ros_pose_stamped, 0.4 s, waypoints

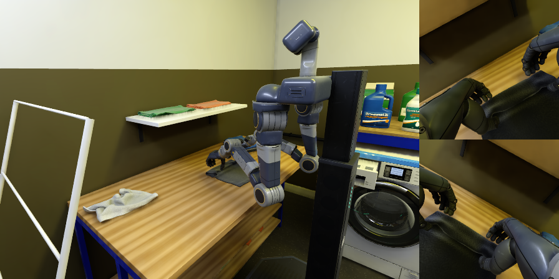R 475 -111 856, 22 22 -95, 97 5 24, 43, tips 15 17 124, 21 76 125, 4 76 125, -13 77 122, -27 78 109. L 477 31 855, 21 -23 -95, -97 5 -23, 43, tips 15 -18 124, 21 -76 125, 4 -76 126, -13 -76 122, -28 -78 109. Base. Camera -273 947 1354, 63 -72 -28, -76 -65 -3
right_pose: {position: {x: 0.4746, y: -0.1106, z: 0.8561}, orientation: {x: 0.671, y: 0.724, z: 0.159, w: 0.005}}
right_gripper: {position: 0.0432}
right_thumb: {thumb_x: 0.0151, thumb_y: 0.0175, thumb_z: 0.1241}
right_index: {index_x: 0.0208, index_y: 0.0756, index_z: 0.1248}
right_middle: {middle_x: 0.0039, middle_y: 0.0757, middle_z: 0.1250}
right_ring: {ring_x: -0.0126, ring_y: 0.0766, ring_z: 0.1220}
right_little: {little_x: -0.0272, little_y: 0.0782, little_z: 0.1091}
left_pose: {position: {x: 0.4765, y: 0.0307, z: 0.8547}, orientation: {x: -0.670, y: 0.726, z: -0.157, w: 0.000}}
left_gripper: {position: 0.0427}
left_thumb: {thumb_x: 0.0152, thumb_y: -0.0180, thumb_z: 0.1243}
left_index: {index_x: 0.0209, index_y: -0.0758, index_z: 0.1253}
left_middle: {middle_x: 0.0044, middle_y: -0.0757, middle_z: 0.1255}
left_ring: {ring_x: -0.0128, ring_y: -0.0762, ring_z: 0.1218}
left_little: {little_x: -0.0279, little_y: -0.0785, little_z: 0.1088}
base: {forward: 0.0000, left: 0.0000, turn_left: 0.000}

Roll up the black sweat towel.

right_pose: {position: {x: 0.5051, y: -0.1113, z: 0.8537}, orientation: {x: 0.665, y: 0.739, z: 0.071, w: -0.078}}
right_gripper: {position: 0.0436}
right_thumb: {thumb_x: 0.0153, thumb_y: 0.0169, thumb_z: 0.1238}
right_index: {index_x: 0.0208, index_y: 0.0758, index_z: 0.1246}
right_middle: {middle_x: 0.0039, middle_y: 0.0756, middle_z: 0.1246}
right_ring: {ring_x: -0.0125, ring_y: 0.0767, ring_z: 0.1219}
right_little: {little_x: -0.0278, little_y: 0.0781, little_z: 0.1098}
left_pose: {position: {x: 0.5074, y: 0.0306, z: 0.8525}, orientation: {x: -0.666, y: 0.739, z: -0.069, w: -0.079}}
left_gripper: {position: 0.0429}
left_thumb: {thumb_x: 0.0153, thumb_y: -0.0175, thumb_z: 0.1251}
left_index: {index_x: 0.0209, index_y: -0.0756, index_z: 0.1253}
left_middle: {middle_x: 0.0040, middle_y: -0.0766, middle_z: 0.1256}
left_ring: {ring_x: -0.0122, ring_y: -0.0755, ring_z: 0.1216}
left_little: {little_x: -0.0278, little_y: -0.0785, little_z: 0.1088}
